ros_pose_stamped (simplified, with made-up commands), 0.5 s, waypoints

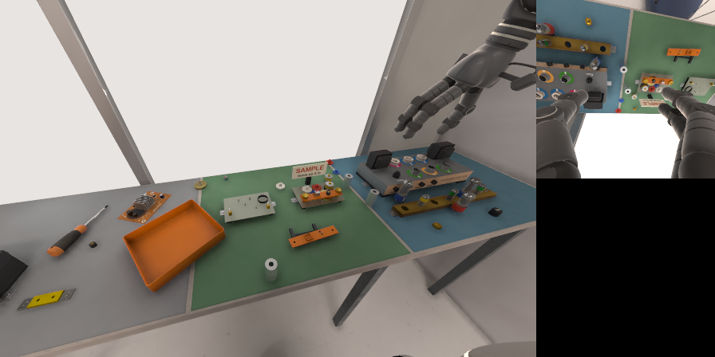R 522 -500 310, 20 15 -97, -15 98 12, 121, tips 0 -75 177, 15 69 178, -15 69 178. Base. Head -9 37. Camera 138 -21 487, 79 -12 -60, -16 -99 -1
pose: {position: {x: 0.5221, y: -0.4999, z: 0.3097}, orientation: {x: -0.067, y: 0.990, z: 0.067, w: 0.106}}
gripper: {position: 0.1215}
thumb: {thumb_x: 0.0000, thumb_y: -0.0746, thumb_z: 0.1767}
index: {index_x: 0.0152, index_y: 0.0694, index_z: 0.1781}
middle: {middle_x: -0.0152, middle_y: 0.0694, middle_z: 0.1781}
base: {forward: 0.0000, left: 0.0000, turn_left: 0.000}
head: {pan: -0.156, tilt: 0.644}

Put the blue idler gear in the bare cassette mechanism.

pose: {position: {x: 0.5509, y: -0.4788, z: 0.2523}, orientation: {x: -0.208, y: 0.917, z: 0.134, w: 0.314}}
gripper: {position: 0.0846}
thumb: {thumb_x: 0.0000, thumb_y: -0.0592, thumb_z: 0.1767}
index: {index_x: 0.0152, index_y: 0.0460, index_z: 0.1760}
middle: {middle_x: -0.0152, middle_y: 0.0460, middle_z: 0.1760}
base: {forward: 0.0001, left: 0.0000, turn_left: 0.000}
